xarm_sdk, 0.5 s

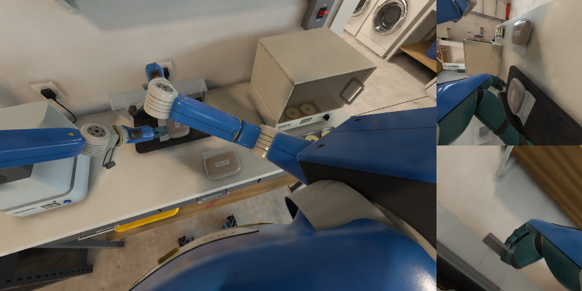R 666 -21 278, 57 -6 -82, 82 -9 57, 8, tips 15 38 123, 21 60 125, 4 61 124. L 587 81 125, 62 -7 -78, 12 99 1, 96, tips 15 23 117, 21 -117 118, 4 -117 119. Camera 118 -26 688, 48 -20 -85, -38 -93 0
right.set_servo_cartesian([666.3, -20.9, 278.5, 145.1, -0.1, 83.6])
right.set_gripper_position(72)
right.move_thumb(14.6, 37.5, 123.4)
right.move_index(21.2, 60.1, 124.7)
right.move_middle(4.5, 61.2, 124.3)
left.set_servo_cartesian([587.2, 81.2, 125.2, 179.5, 38.5, 173.0])
left.set_gripper_position(850)
left.move_thumb(15.2, 22.9, 117.2)
left.move_index(21.0, -116.5, 117.7)
left.move_middle(3.9, -116.9, 119.4)

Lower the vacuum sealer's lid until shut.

right.set_servo_cartesian([578.7, -9.1, 190.9, 134.4, 0.3, 83.6])
right.set_gripper_position(0)
right.move_thumb(16.3, 47.4, 120.7)
right.move_index(20.9, 54.4, 123.0)
right.move_middle(4.8, 59.0, 124.1)
left.set_servo_cartesian([532.0, 188.5, 133.1, 179.5, 38.4, 173.0])
left.move_thumb(15.2, 23.1, 117.1)
left.move_index(21.0, -116.8, 117.6)
left.move_middle(4.0, -117.4, 119.2)
